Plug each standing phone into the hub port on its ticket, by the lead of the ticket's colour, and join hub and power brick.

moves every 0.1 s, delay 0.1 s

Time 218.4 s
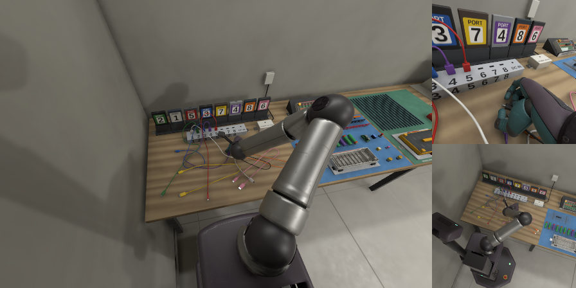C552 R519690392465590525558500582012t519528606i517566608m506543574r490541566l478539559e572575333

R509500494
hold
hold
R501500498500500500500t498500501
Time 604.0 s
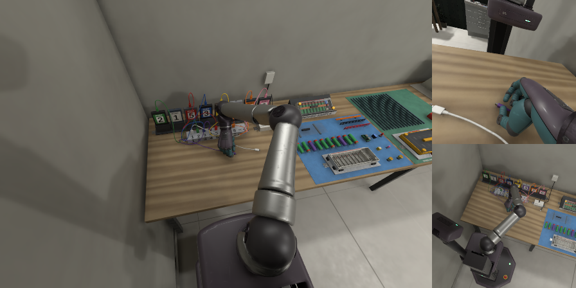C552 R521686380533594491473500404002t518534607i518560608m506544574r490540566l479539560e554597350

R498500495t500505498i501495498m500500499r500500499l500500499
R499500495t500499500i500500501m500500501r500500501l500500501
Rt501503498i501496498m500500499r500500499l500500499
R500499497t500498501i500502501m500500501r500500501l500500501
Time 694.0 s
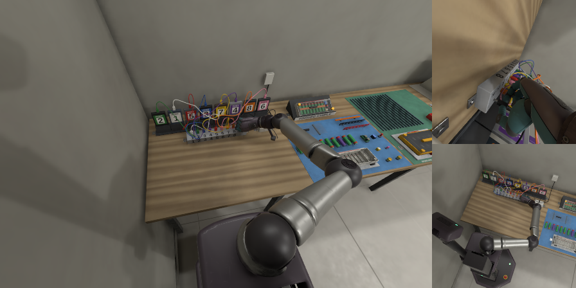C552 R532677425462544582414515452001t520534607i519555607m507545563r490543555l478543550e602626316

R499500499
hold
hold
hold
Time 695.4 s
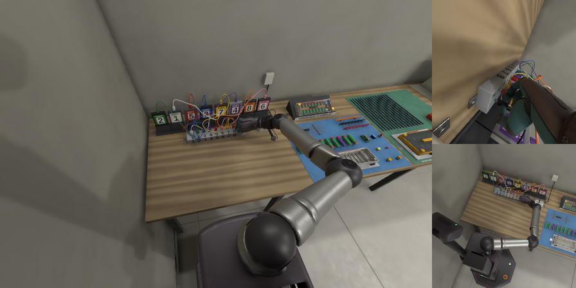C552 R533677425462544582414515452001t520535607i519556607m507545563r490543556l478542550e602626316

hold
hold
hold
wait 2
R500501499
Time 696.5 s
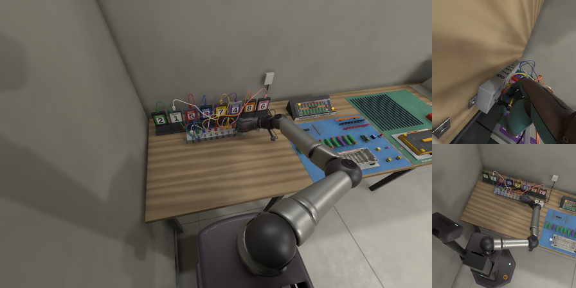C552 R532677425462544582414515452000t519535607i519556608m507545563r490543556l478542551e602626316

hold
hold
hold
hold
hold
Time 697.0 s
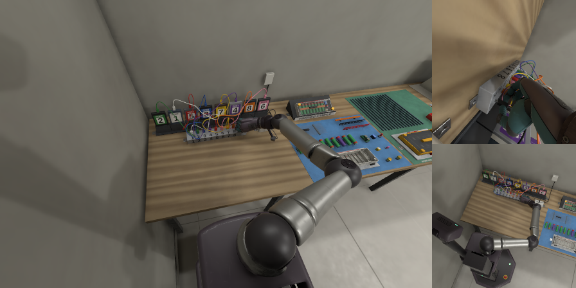C552 R532678425462544582414515452000t519535607i519556608m507545563r490543556l478542551e602626317

hold
R500503499
R500504499
R500506499e499509499
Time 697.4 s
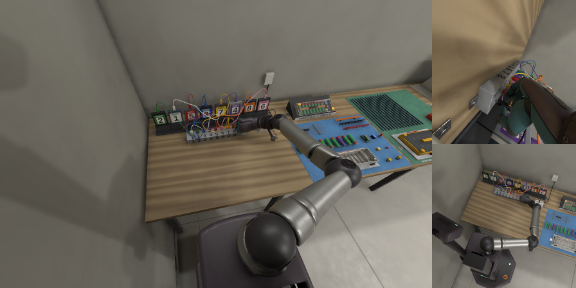C552 R532678425462544582414515452000t519535607i519556608m507545563r490543556l478542551e602627317

R500507499e499513498
R500508499e499515497
R500509499e499514497
hold
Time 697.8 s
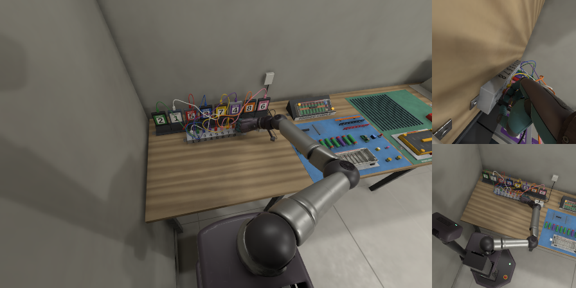C552 R532679425462543582414516452000t518535607i519556608m507545563r490543556l478542551e601629316

hold
hold
Rt505522486i505480484
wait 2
R500508499
R500509499
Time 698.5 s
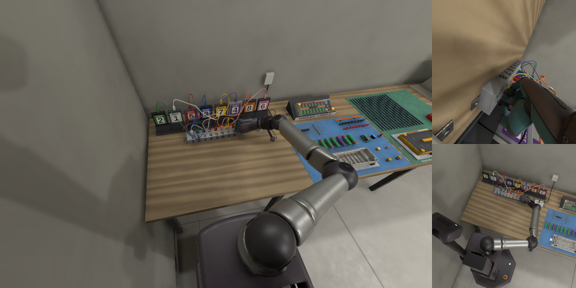C552 R533678426463543582413516453000t517535607i519556608m507545563r490543556l478542551e600629316

R501511499
R501512499t503522485i505480485
hold
hold
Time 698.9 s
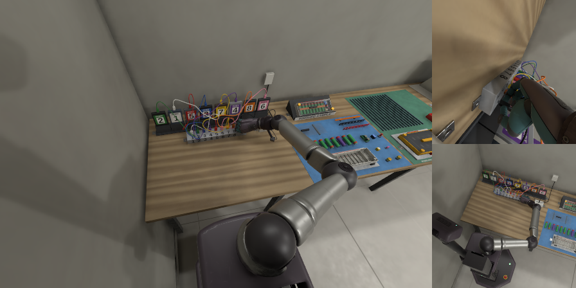C552 R533678426463543582413516453000t516535606i519556608m507545563r490543556l478542551e600630317

hold
Ri505479485
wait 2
R500508500
R500509500
R500510500
R500511500
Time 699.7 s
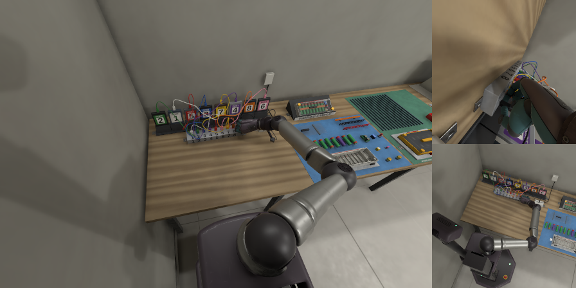C552 R533679426463543582413515453000t515535606i519556608m507545563r490543556l478542551e600631317

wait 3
R500508500t506520488i505481486m500500501
R500505500t504510496i502492493m500499505r500498504l501499503
R500503500t503498501i499505499m499498508r500496505l501498507
R500500499t503492502i499510500m499500506r500499505l501499505
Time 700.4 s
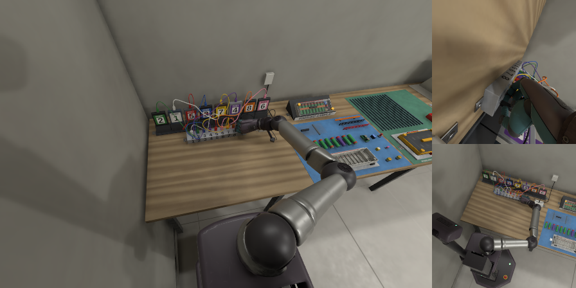C552 R533680427463544582413515453000t515536605i519557608m507544566r490542559l478541553e600631317

R500498498t503491502i499511501m500500504r500500503
R500496496t501493500i499510501m500500502r500500502l500500502
R502494492t500498499i499506500m500500504r500500502
R504492488r500500502
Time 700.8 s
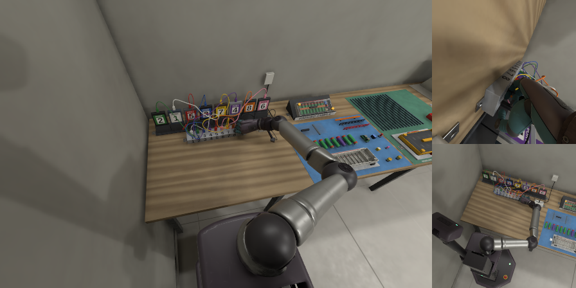C552 R533679425463544582413515453015t518526607i517569608m506543572r490540563l478540558e600630315

R507489481499501500500t500501500i500499500r500500502l501500501
R509485476498502499500i500497500r500500502
R510481469497505499500l501499501
R510477464497508499500i500498500
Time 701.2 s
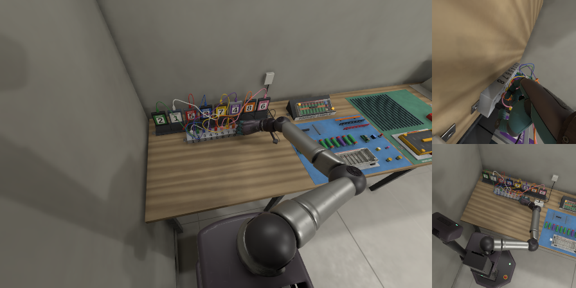C552 R535676420464545582413515454014t518527606i517568608m506544574r490540565l479540559e603628311

R508476460497513500500
R505475458497518500500
R502475457496521500500
R500475456496523500500
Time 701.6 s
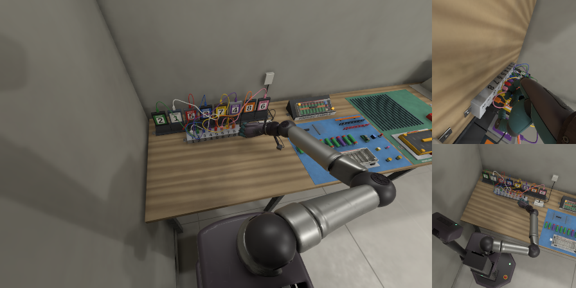C552 R538668407479548585406514469013t518528607i517567608m506544574r490540566l479539560e611614297

R497475455497524501500
R494474454498524501500
R490475453498525501500
R488476453498524501500
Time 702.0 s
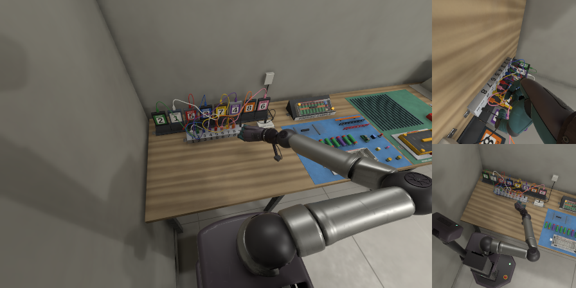C552 R538661395499551586401513491013t518528607i517567608m506544574r490540566l479539560e611597289

R487478457499522500500
R489481462499520500500
R491485471500516500500
R494489479500511500500
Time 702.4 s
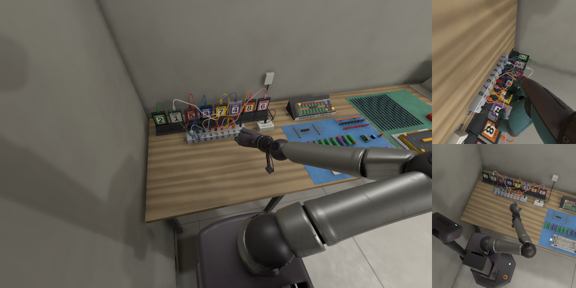C552 R535654382519552583402512514013t518528606i517567608m506544574r490540566l479539560e602570286

R496494487500507500500
hold
hold
hold
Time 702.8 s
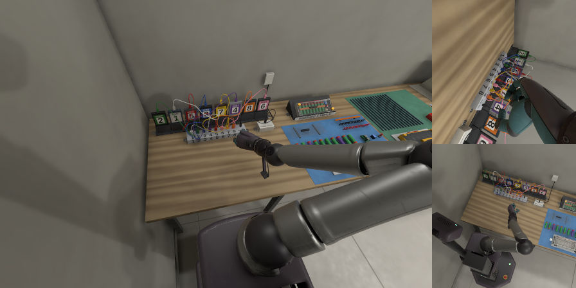C552 R534652378525552581403512522013t518528606i517567608m506544574r490540566l479539560e595560286

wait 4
R501500500
hold
hold
hold
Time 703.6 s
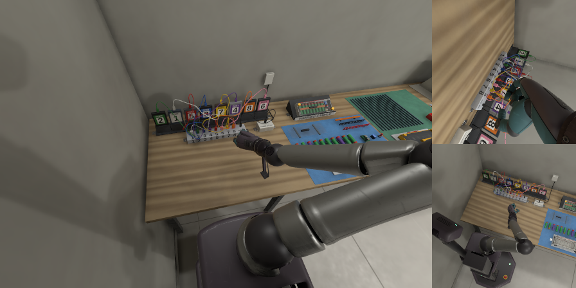C552 R534653378525552581403512522013t518528606i517567608m506544574r490540566l479539560e595560286

hold
hold
hold
hold
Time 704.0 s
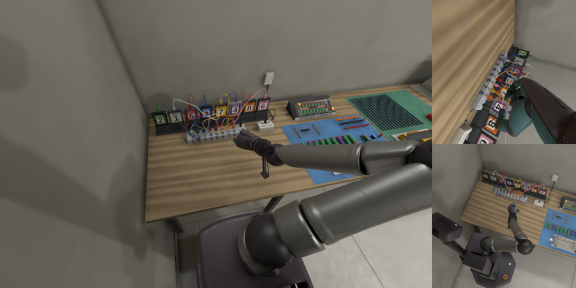C552 R534653378525552581403512522013t518528606i517567608m506544574r490540566l479539560e595560286

hold
hold
hold
hold
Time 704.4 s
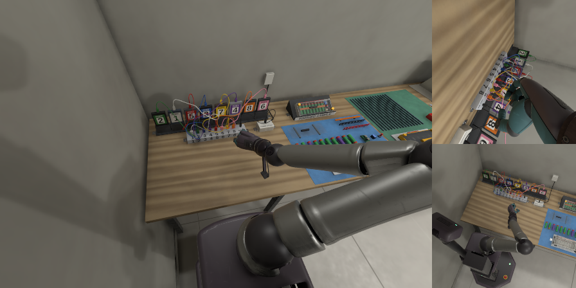C552 R534653378525552581403512522013t518528606i517567608m506544574r490540566l479539560e595560286

done
